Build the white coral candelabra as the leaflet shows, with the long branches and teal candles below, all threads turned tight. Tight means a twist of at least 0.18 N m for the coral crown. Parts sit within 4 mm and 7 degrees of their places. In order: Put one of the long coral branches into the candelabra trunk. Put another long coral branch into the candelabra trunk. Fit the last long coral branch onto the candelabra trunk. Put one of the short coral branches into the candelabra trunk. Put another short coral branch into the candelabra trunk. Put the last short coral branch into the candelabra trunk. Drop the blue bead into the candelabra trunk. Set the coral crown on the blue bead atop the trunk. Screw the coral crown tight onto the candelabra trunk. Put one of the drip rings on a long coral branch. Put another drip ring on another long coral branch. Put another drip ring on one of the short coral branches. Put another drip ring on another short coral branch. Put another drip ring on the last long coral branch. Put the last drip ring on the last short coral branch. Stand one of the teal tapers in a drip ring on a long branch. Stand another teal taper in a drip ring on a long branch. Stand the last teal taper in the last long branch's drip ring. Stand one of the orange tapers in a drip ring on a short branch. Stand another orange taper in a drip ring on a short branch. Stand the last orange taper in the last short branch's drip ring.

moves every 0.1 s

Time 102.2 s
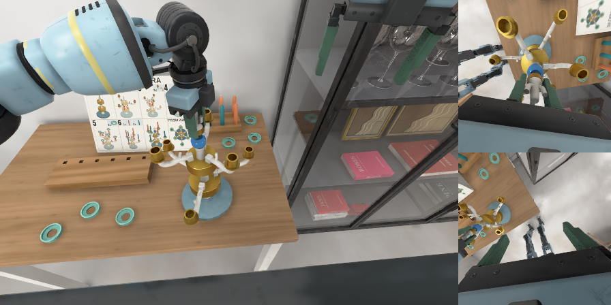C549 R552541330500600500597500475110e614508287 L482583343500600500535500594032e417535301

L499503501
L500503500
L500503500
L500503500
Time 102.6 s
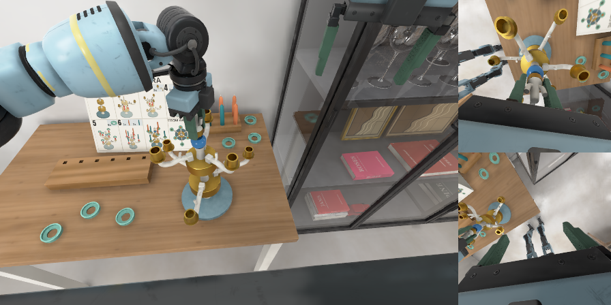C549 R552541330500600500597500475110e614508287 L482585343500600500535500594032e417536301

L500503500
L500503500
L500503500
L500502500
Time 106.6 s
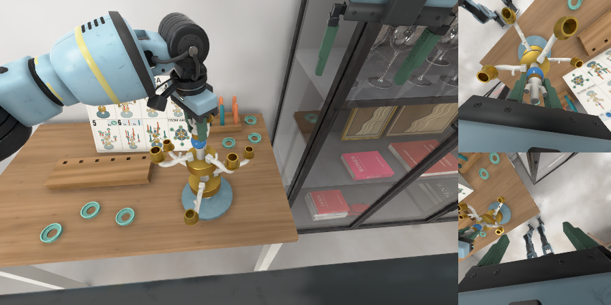C549 R552541330500600500597500475110e614508287 L482587343499600500434500576032e417541302

hold
L501500500500500500513
hold
hold
hold
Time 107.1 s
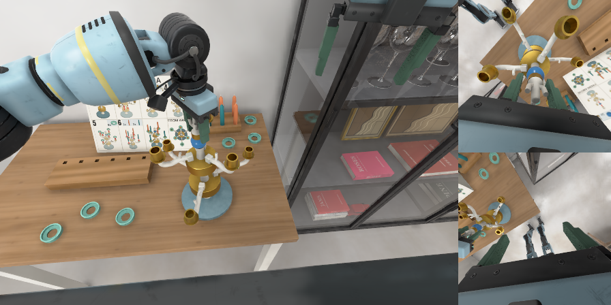C549 R552541330500600500597500475110e614508287 L482587343500600500435500576045e417541302

L499500500500496500500
L499500500500476500500
L500500500500454500500e499496500
L500500500500443500500
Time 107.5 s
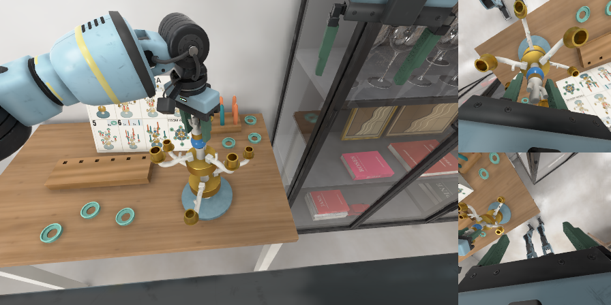C549 R552541329500600500597500475110e614508287 L482587343500600500413500549045e417540302

L500500500500441500500
L500499500500441500500
L500500500500441500500
L500500500500441501500
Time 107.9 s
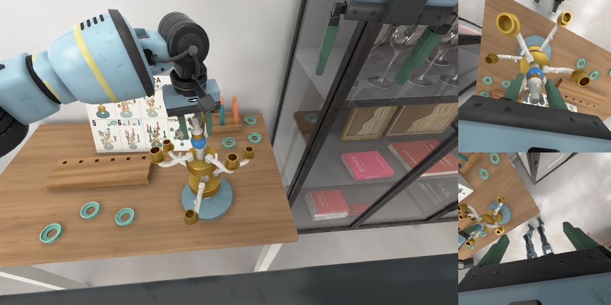C549 R552541329500600501597500475110e614508287 L482587343500600500406500465045e417539302

L500500500500440501500
L500500500501440500500
L500500500501441500500
L499500500500441500500
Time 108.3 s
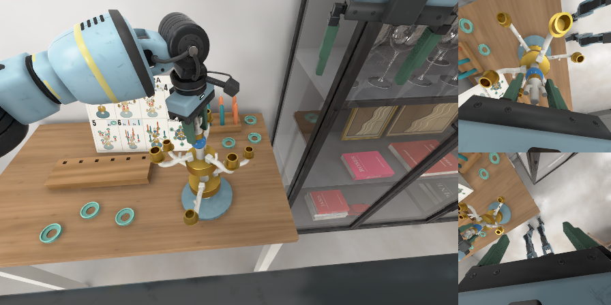C549 R552541329500600500597500475110e614508287 L482587343499600500467500406045e417539302

L500500500500441500500
L500500500500441500500
L500500500500441500500
L500500500500441500500
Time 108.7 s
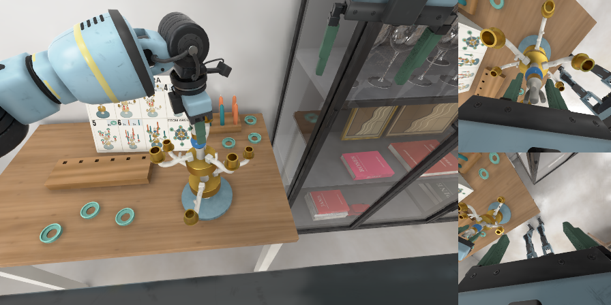C549 R552541329500600500597500475110e614508287 L482587343500600500551500414045e417539302

L500500500500441501500e500495499
L500500500500441501500
L500499500501441500500
L500501500501441500500
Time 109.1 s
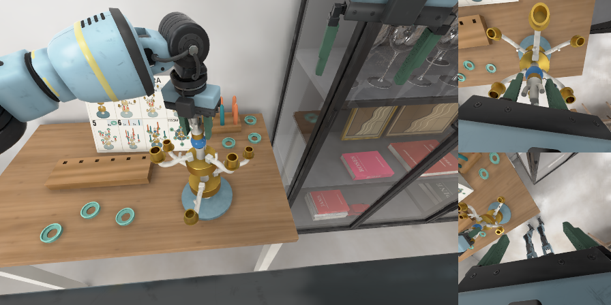C549 R552541329500600500597500475110e614508287 L482587343500600500599500484045e417538302

L500500500500441500500
L500500500500441500500
L500500500500441500500
L500500500500441500500
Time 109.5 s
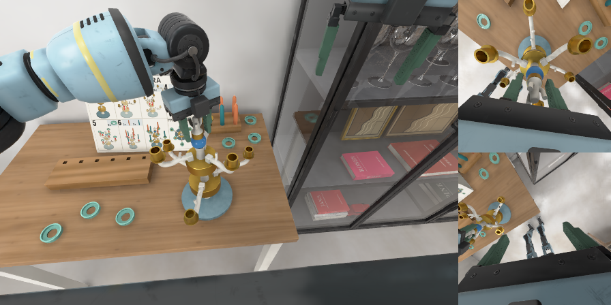C549 R552541329500600500597500475110e614508287 L482587343500600500576500565045e417538301

L500500500500445500500
L500500500500465501500
hold
L500500500500498500500
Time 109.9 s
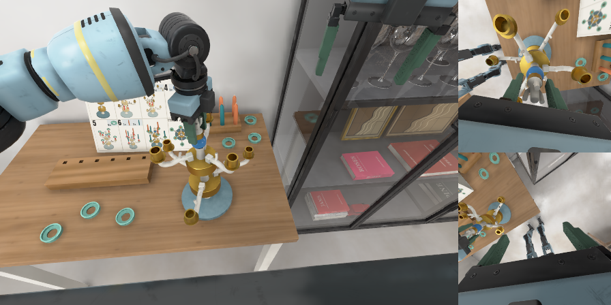C549 R552541329500600500597500475110e614508287 L482587343499600500533500595045e417538302

hold
hold
L500500500500500500460
L500500500500500500460
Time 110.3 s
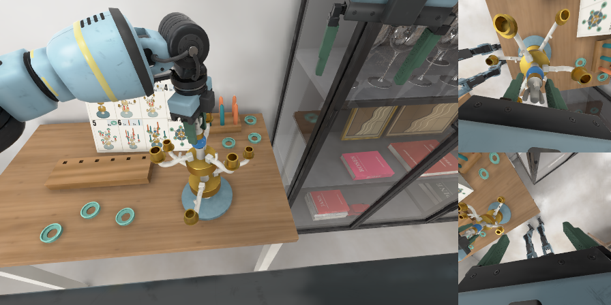C549 R552541329500600500597500475110e614508287 L482587343499600500532500595038e417538302

L500500500500500500460
L500500500500500500466
L500500500500504500500
L500500500500525500500
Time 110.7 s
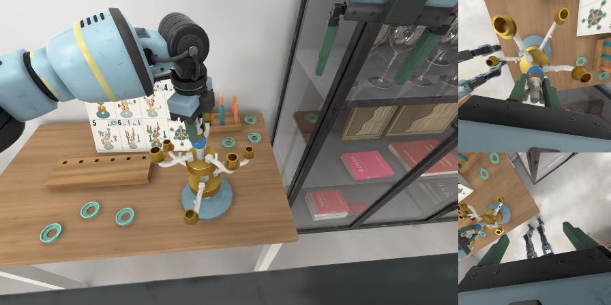C549 R552541329500600500597500475110e614508287 L482587343499600500538500592032e417538302

L500500500500547500500
L500500500499557500500
L500500500499556500500
L500500501500542500500
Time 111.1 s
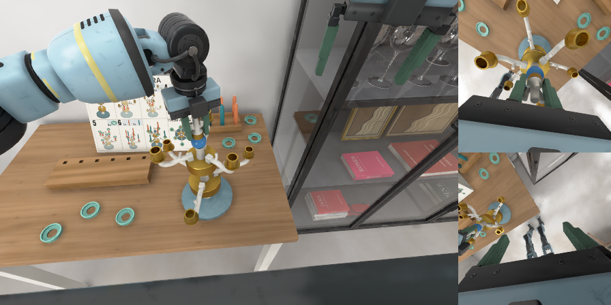C549 R552541329500600501597500475110e614508287 L482587343500600500593500538032e417539302

L500500501500528500500
L500500501500521500500
L500500501500520500500
L501500501500520500500
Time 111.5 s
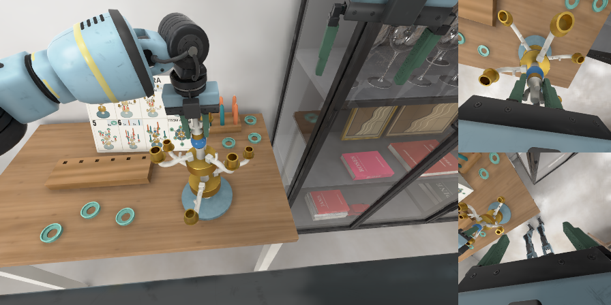C549 R552541329500600501597500475110e614508288 L482587343499600500600501506032e417539302

L501500501500522500500
L501500501499535500500
L501500501499550500500
L501500501500558500500
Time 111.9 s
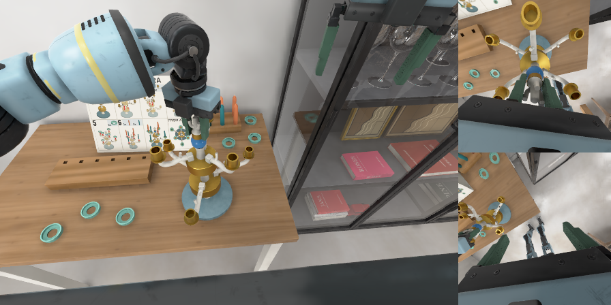C549 R552541329500600501597500475110e614508288 L482587343499600500587501450032e417539302

L501500501500559499500
L501500501499559500500
L501500500499560500500
L501500500499559499500
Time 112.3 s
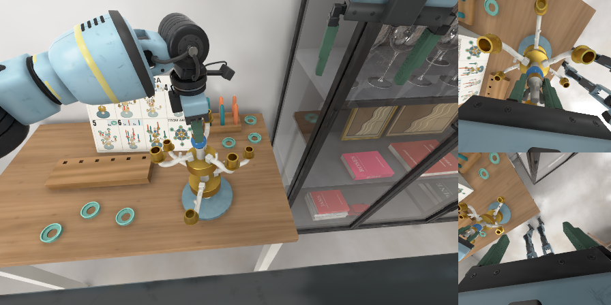C549 R552541329500600500597500475110e614508287 L482587343499600500517501401032e417540302

L502500500499559499500
L501500500500559500500
L501500500500560500500
L501500500499560500500
